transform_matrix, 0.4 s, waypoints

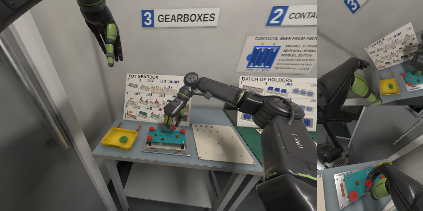R 456 -286 91, -1 -1 -100, -15 99 -1, 16, tips 15 33 123, 24 64 125, 5 64 125, -10 43 56, -22 41 51. L 523 -82 390, -1 0 -100, -94 34 1, 96, tips 15 12 123, 21 -106 124, 4 -106 125, -13 -107 121, -28 -104 102. Base. Camera 104 -41 445, 79 -37 -50, -42 -91 0
right matrix: -0.989 -0.149 -0.010 0.456 -0.148 0.989 -0.011 -0.286 0.012 -0.009 -1.000 0.091; gripper: 0.016; thumb: 0.015 0.033 0.123; index: 0.024 0.064 0.125; middle: 0.005 0.064 0.125; ring: -0.010 0.043 0.056; little: -0.022 0.041 0.051
left matrix: -0.335 -0.942 -0.011 0.523 -0.942 0.335 -0.003 -0.082 0.006 0.009 -1.000 0.390; gripper: 0.096; thumb: 0.015 0.012 0.123; index: 0.021 -0.106 0.124; middle: 0.004 -0.106 0.125; ring: -0.013 -0.107 0.121; little: -0.028 -0.104 0.102
base: 0.000 0.000 0.000

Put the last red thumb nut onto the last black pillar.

right matrix: -0.655 -0.755 -0.020 0.412 -0.755 0.655 -0.018 -0.295 0.027 0.003 -1.000 0.089; gripper: 0.001; thumb: 0.017 0.051 0.117; index: 0.022 0.053 0.121; middle: 0.006 0.055 0.120; ring: -0.010 0.044 0.055; little: -0.021 0.041 0.052
left matrix: -0.335 -0.942 -0.011 0.523 -0.942 0.336 -0.003 -0.082 0.006 0.009 -1.000 0.390; ring: -0.013 -0.106 0.121; little: -0.028 -0.103 0.103
